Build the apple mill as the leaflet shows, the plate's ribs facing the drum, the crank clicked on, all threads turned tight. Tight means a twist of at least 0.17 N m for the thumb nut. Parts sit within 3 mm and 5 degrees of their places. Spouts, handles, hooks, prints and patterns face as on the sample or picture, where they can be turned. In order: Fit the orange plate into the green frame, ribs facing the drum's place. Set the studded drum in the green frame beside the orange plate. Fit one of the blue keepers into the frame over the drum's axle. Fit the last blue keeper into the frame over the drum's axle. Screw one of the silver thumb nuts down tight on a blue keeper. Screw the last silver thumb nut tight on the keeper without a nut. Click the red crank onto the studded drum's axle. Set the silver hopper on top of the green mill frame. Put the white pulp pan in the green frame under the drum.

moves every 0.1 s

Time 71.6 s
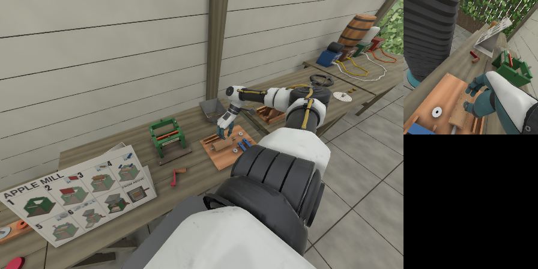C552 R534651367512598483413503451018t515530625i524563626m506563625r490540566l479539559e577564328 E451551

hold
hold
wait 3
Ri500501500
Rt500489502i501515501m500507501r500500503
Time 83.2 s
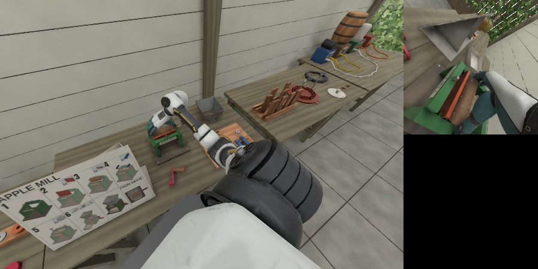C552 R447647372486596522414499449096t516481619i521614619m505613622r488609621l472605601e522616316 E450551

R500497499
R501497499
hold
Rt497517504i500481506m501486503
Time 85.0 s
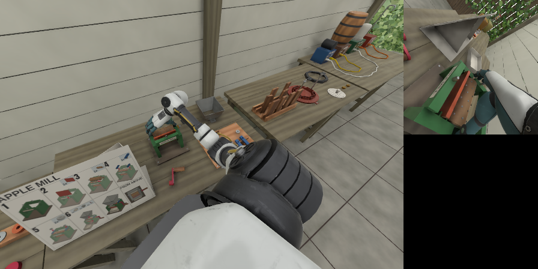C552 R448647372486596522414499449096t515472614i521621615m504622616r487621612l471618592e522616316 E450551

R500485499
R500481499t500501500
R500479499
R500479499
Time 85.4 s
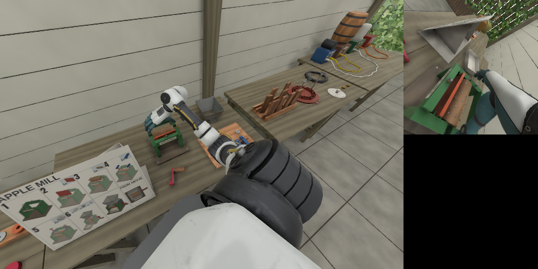C552 R448640372486596522414499449096t515473614i521621615m504621616r487622612l471618592e523614318 E450551

R500483499
R500489498
R500495498
R500497499
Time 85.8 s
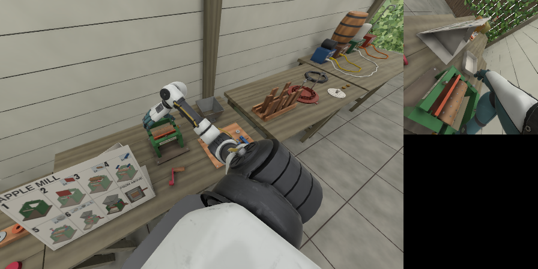C552 R448636372486596522414499449096t515473614i521621615m504621616r487622612l471618592e523613319 E450551

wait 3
Ri500499501
Rt500503503i501496504m500498502r500491503l500499501
Rt500508506i502491507m501493505r500457504l501480512
Rt500512507i502489507m501488507r501426480l505441509
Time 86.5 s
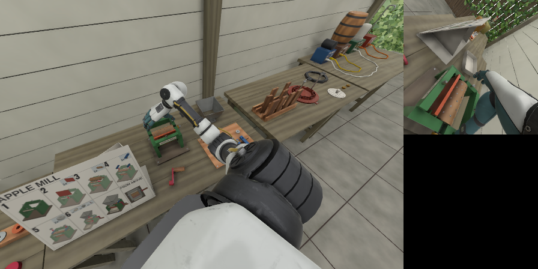C552 R448636372486596522414499449096t515474616i522619617m505620617r487616614l471617593e523613320 E450551

Rt500512506i501489506m502488507r502433455l507425481
Rt501508503l506446456
Rt500504502r500492474l502479461
Rm500498501r501499493l500499483
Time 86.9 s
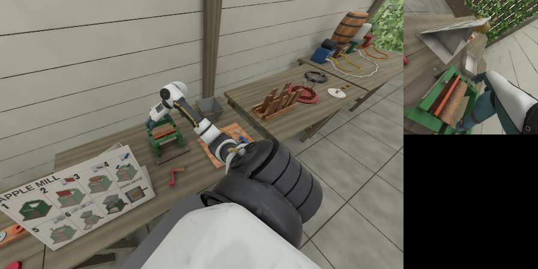C552 R448636372486596522414499449096t515487623i523607624m506608625r489541574l478538570e523613320 E450551

Rl501500498
R503497498t500517501i500488501m500487500r501500496l501500497
R507496498m500488500
R514495499499500500500t500514501i500487501m500489500
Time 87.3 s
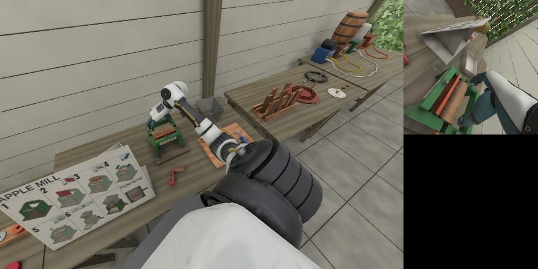C552 R448636372486596522414499449088t515496624i523599626m506600625r490540568l479539561e525613320 E450551

R523494499498500500500t500512500i501488500m500488500
R533493500497500500500t500514500i500488500m500488500
R541493500497499500500t500513500i500490500m500488500
R546495501497499500500t500511500i500488500m500488500
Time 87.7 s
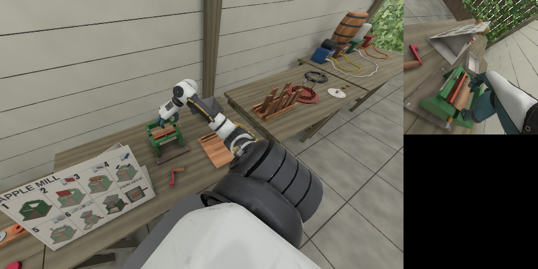C552 R462634372486597519414497449052t515515624i523582625m506583625r490540566l479539560e542607324 E450551

R547498501496500499500t500508500i500488500m500488500
R547501502495501499500t500499500i500499500m500499500
R547504503495501498500t500500499i500500499m500499500r500500499l500500499
R547508503495501498500t500499500i500498500m500498500l500501500
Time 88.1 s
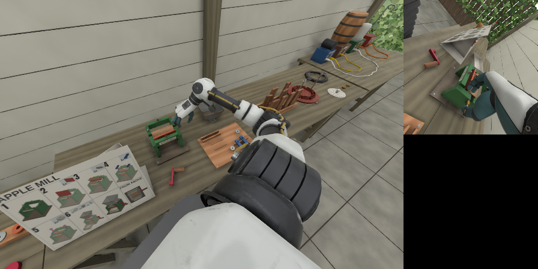C552 R479634373487598514414496449040t515520624i524575626m506576626r490540566l479539560e565588328 E450551

R545511503495501497500t500501500l500500499
R544513504495501497500
R544515503495501497500t500503500i500498500m500497500r500500501l500500501
R544517502495501496500t500501500m500499500r500500501l501500500
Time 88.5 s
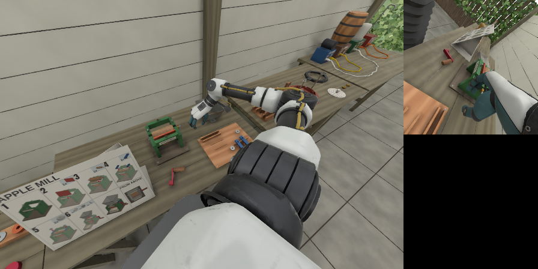C552 R500641375491599506413495451035t515521624i524571626m506572625r490540565l478539559e574569330 E450551

R544518501496501496500t500502500m500499500l500500501
R543519500496500497500i500499500m500499500r500500499l501500500
R543519499496500496500t501500500r499500500
R542519497496501496500t500501500r499500500
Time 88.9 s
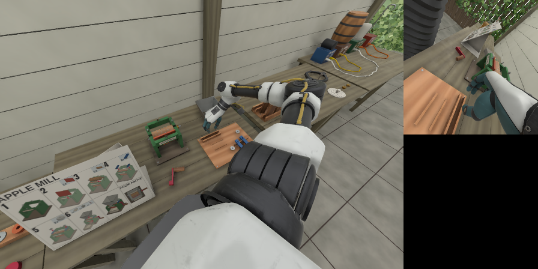C552 R517648375496600501412497452033t515523624i524570626m506570625r490540566l479539559e575563330 E450551

R543519496496501496500r500500501
R544518495496500497500
R543518494497499497500
R543516494497499497500
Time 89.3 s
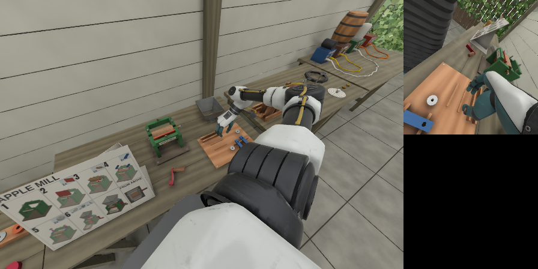C552 R537658374500600495412498453032t515523624i524570626m506570625r490540566l479539559e577566328 E450551

R543516494497499497500
R539514494498500497500
R533511494498500497500
R525507494
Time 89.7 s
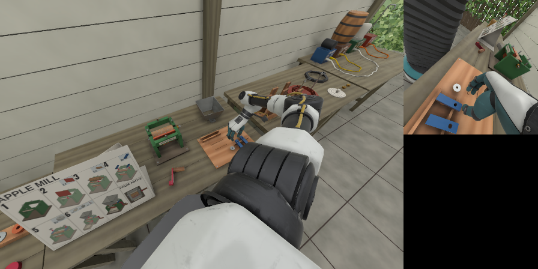C552 R554665372504600491412499452032t515523624i524570626m506570625r490540567l479539559e577572326 E450551

R516504495499499499500
R509501497
hold
R500498498
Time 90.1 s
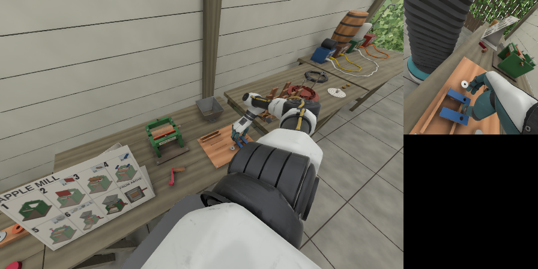C552 R559667371505599490412499452032t515523624i524570626m506570625r490540567l479539559e577575325 E450551

hold
hold
R498499498
R498502498
R498506498
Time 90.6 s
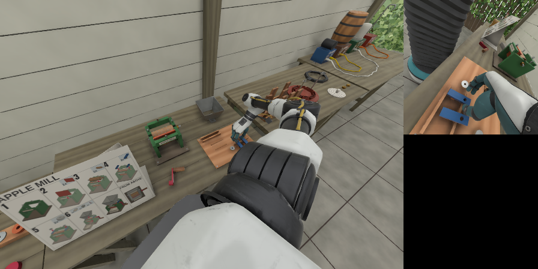C552 R559667371505599491413500452032t515523624i524570626m506570625r490540567l479539559e577576324 E450551

R498509498500500499500
R498511498
R498510498
R498507498
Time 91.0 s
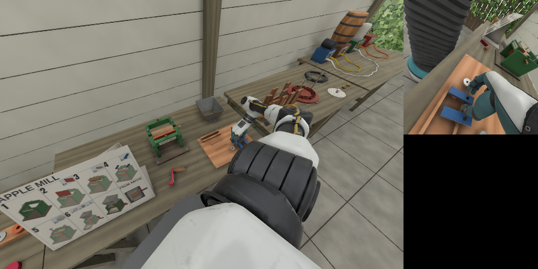C552 R558673371505599490412500452032t515523624i524570626m506570625r490540567l479539559e575583323 E450551

R499504498
R499501499
hold
Rm500501500
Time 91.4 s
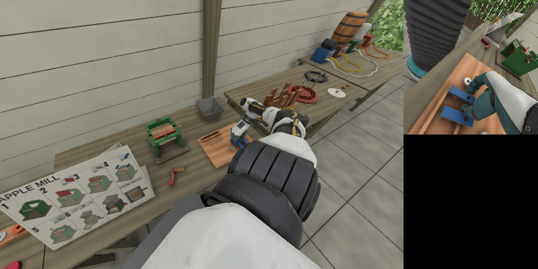C552 R558674371505599490413500452031t515523624i524570626m506570625r490540567l479539559e574585323 E450551

Rt500505500i500495500m500495500
Rm500496500
R499499498i500494500m500496500
Rt500506500i500494500m500496500
